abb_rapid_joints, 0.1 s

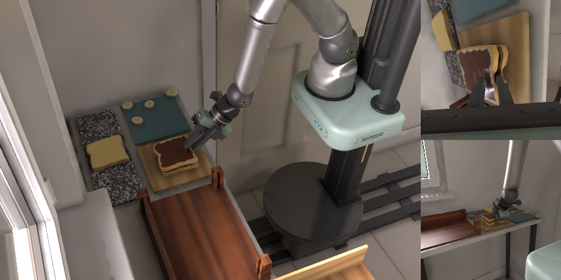R joints -14 33 -4 135 17 -29 87, 537 49 59, 67 -6 -74, -74 6 -67, 19. Torso joints 476. Base. Camera 840 1005 1118, -25 -65 -72, -93 36 -1
MoveAbsJ [-13.8,32.5,-4.1,134.6,17.3,-29.1,87.4], vmax, fine, tool0;
g_MoveTo 19.3;
Set_torso [476.2];
Set_base [0.0,0.0,0.0];

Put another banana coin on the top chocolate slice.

MoveAbsJ [-14.2,30.5,-4.4,136.4,17.6,-28.9,86.9], vmax, fine, tool0;
